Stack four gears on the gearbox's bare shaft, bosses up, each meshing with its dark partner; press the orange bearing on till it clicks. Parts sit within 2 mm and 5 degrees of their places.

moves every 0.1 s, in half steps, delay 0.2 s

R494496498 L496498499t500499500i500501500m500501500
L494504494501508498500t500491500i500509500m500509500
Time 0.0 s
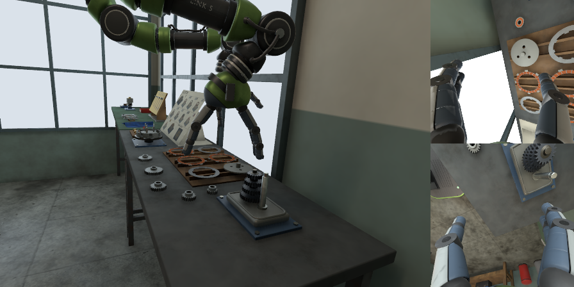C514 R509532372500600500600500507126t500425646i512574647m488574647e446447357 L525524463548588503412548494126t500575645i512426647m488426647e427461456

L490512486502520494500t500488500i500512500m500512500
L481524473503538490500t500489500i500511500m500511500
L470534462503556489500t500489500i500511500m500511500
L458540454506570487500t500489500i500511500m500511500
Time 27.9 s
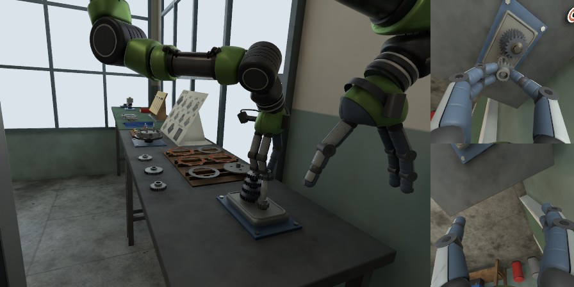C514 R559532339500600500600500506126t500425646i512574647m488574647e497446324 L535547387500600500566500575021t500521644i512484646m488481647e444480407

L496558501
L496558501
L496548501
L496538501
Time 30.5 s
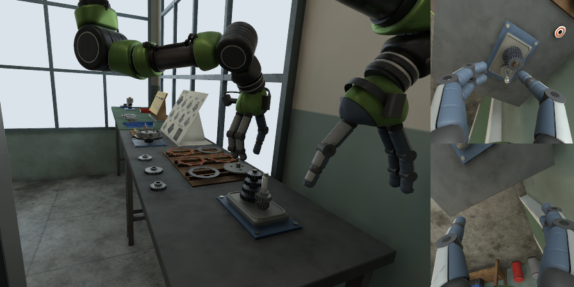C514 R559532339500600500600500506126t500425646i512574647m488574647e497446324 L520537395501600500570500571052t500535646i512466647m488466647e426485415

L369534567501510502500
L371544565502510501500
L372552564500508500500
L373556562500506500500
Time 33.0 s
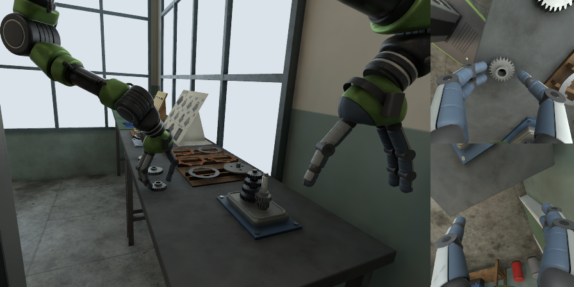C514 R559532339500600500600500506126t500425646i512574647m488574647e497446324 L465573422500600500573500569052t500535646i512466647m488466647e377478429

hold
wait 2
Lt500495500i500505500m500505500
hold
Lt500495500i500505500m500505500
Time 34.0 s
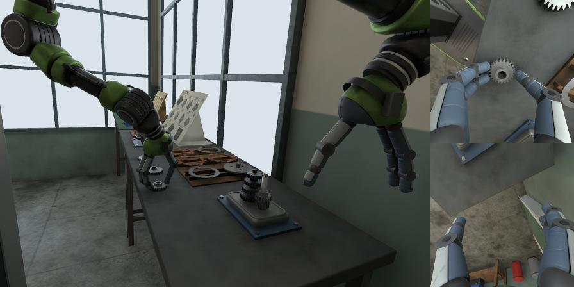C514 R559532339500600500600500506126t500425646i512574647m488574647e497446324 L465574422500600500573500569040t500529646i512472647m488471647e377478429

Li500505500m500505500
Lt500493498i500505499m500504499
hold
Lt500492498m500504499
Lt500494499i500504499m500504499
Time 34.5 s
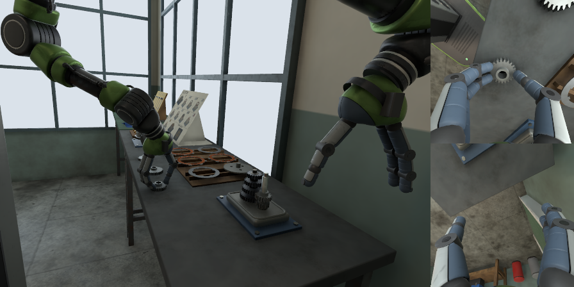C514 R559532339500600500600500506126t500425646i512574647m488574647e497446324 L464573422500600500573500569032t500525645i512476647m488476647e377478429

Lt500494499i500505499m500505499
Lt500493498i500506498m500506498
Lt500492498i500507498
hold
Lt500490497i500508498m500508498
L498494499
L498482499t500489496i500510497m500509497
L498460499500498500500t500488496m500510497
L501434498
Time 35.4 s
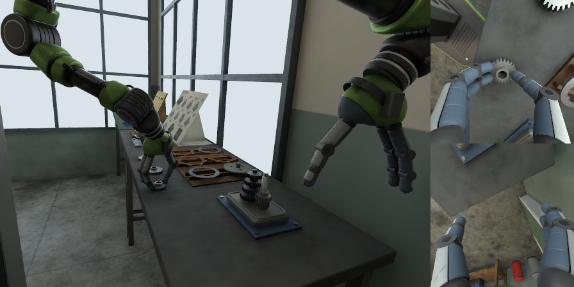C514 R559532339500600500600500506126t500425646i512574647m488574647e497446324 L464573422500600500573500569030t500523645i512476647m488476647e377478429

L513414491t500486495i500512496m500511496
L535400481500502500500
L562402467500504500500t500484495i500513496m500513496
L589414454500506500500
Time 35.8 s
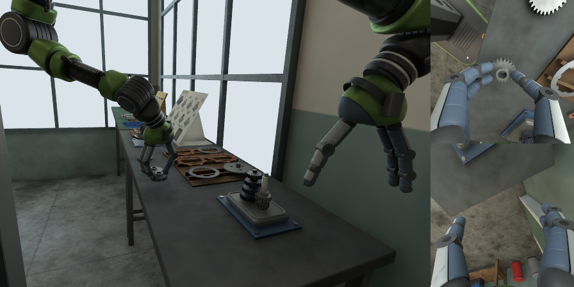C514 R559532339500600500600500506126t500425646i512574647m488574647e497446324 L465564422500600500572500569030t500523645i512476647m488476646e375476430

L607428445500506500500t500483494i500514495m500514496
L615438439500506500500t500482493i500515495m500515495
L620440436
L620442436500500500500t500480492i500516494m500516495
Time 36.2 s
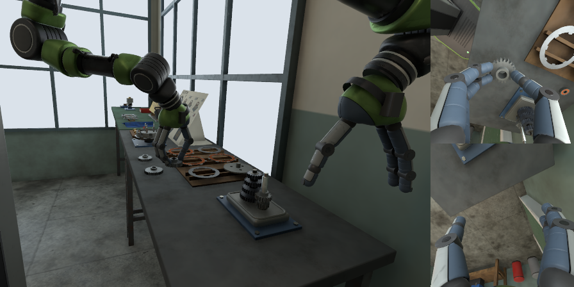C514 R559532339500600500600500506126t500425646i512574647m488574647e497446324 L481550414500600500574500567030t500523645i512476647m488476646e386481428

L622446437
L622450437500496500500t500479491i500518494m500517494
L624458435500494500500
L627468434500494500500t500477491i500519494m500519494
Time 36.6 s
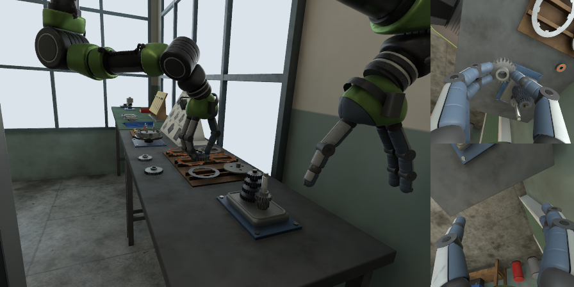C514 R559532339500600500600500506126t500425646i512574647m488574647e497446324 L498542406500600500574500567030t500523645i512476647m488476646e401485424

L626478436500494500500
L622488437500494500500t500476490i500520493m500520493
L609494443t500475489i500521492m500521492
L594502451
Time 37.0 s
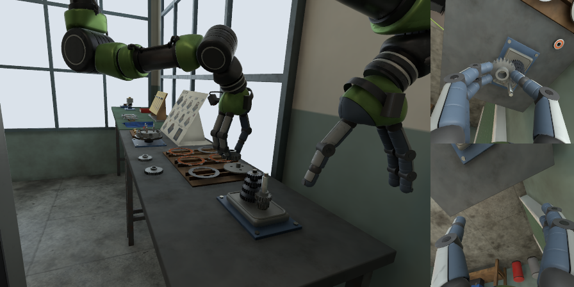C514 R559532339500600500600500506126t500425646i512574647m488574647e497446324 L520538395499600500572500569030t500523645i512476647m488476647e427485414

L574510462499502498500t500474488i500523492m500522492
L552520472
L532520483t500472487i500524491m500524491
hold
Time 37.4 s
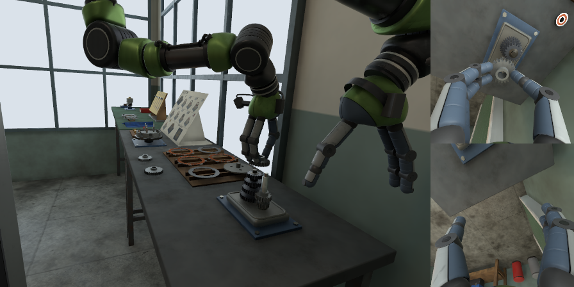C514 R559532339500600500600500506126t500425646i512574647m488574647e497446324 L534539388499600500572500570030t500523645i512476647m488475647e441482409

Lt500471486i500525490
Lt500470486i500526490m500525491
L498500499t500469485m500526490
Lt500469484i500527489m500527489
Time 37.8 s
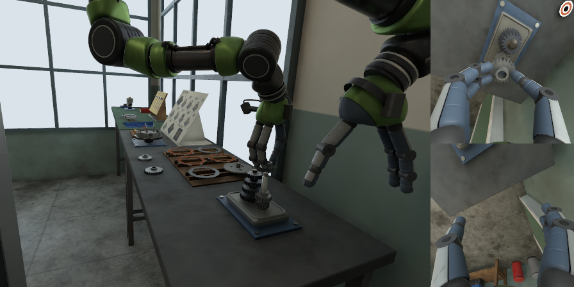C514 R559532339500600500600500506126t500425646i512574647m488574647e497446324 L536541387500600500572500569030t500523645i512475647m488475647e443481408

hold
L498502499t500468483i500528488
L499506502t500467483i500529488m500529488
L499512502
L499514502
L498514501
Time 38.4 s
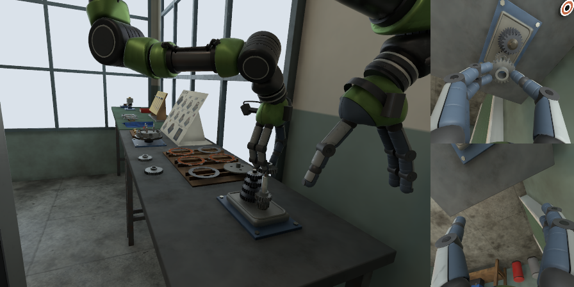C514 R559532339500600500600500506126t500425646i512574647m488574647e497446324 L536542387500600500572500569030t500523644i512475647m488475647e443481408

L498514499
L498514499
L498514499
L498510499
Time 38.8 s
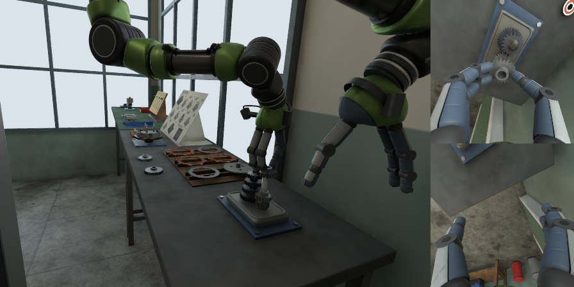C514 R559532339500600500600500506126t500425646i512574647m488574647e497446324 L536545387500600500572500569030t500523644i512475647m488475647e443481408

L498508501
hold
hold
hold
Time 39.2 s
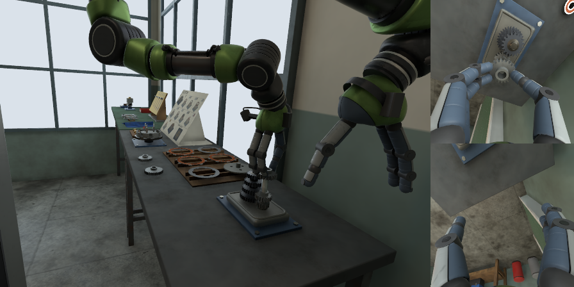C514 R559532339500600500600500506126t500425646i512574647m488574647e497446324 L536546387500600500572500569030t500523644i512475647m488475647e443481407

L495504503
L495500503
L494498505
hold
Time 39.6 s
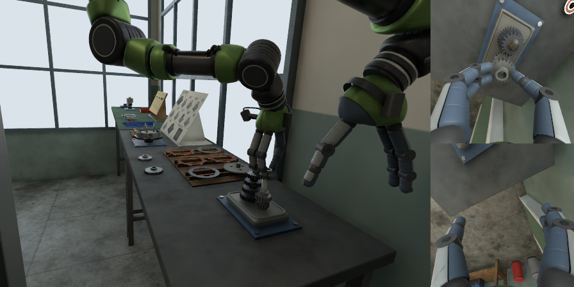C514 R559532339500600500600500506126t500425646i512574647m488574647e497446324 L536546387500600500572500569030t500523644i512475647m488475647e443481408

L494500505
L495502503
L497504503
L497506503
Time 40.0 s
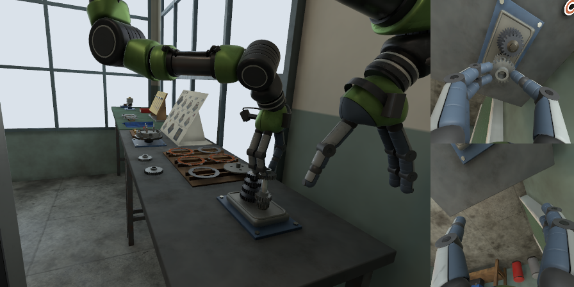C514 R559532339500600500600500506126t500425646i512574647m488574647e497446324 L536546388500600500572500569030t500523644i512475647m488475647e443481408

hold
hold
hold
hold
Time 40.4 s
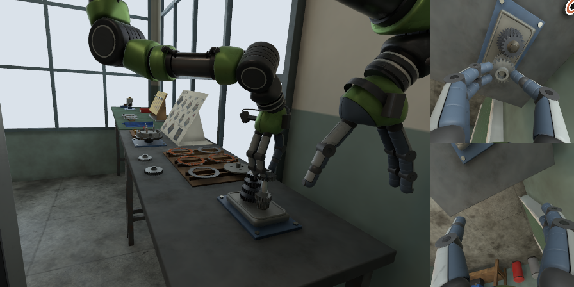C514 R559532339500600500600500506126t500425646i512574647m488574647e497446324 L536547388500600500572500569030t500523644i512475647m488475647e443481408

hold
L497512503
L497526503
L497534503
L497532503
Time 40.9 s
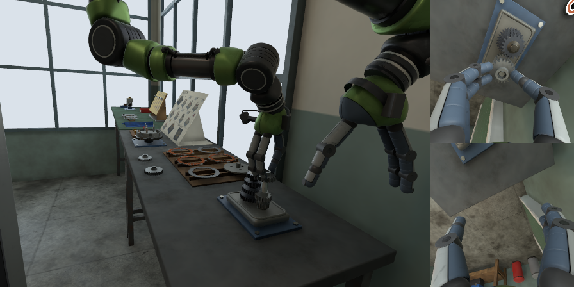C514 R559532339500600500600500506126t500425646i512574647m488574647e497446324 L536548388500600500572500569030t500523644i512475647m488475647e443481408

L497526503
L497522503
L497518503
L497516503
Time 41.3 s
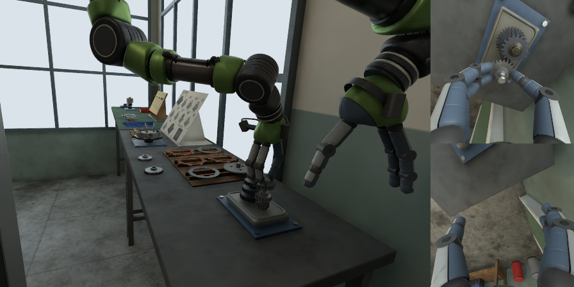C514 R559532339500600500600500506126t500425646i512574647m488574647e497446324 L536553388500600500572500569030t500523644i512475647m488475647e443481408

L497512503
hold
hold
hold
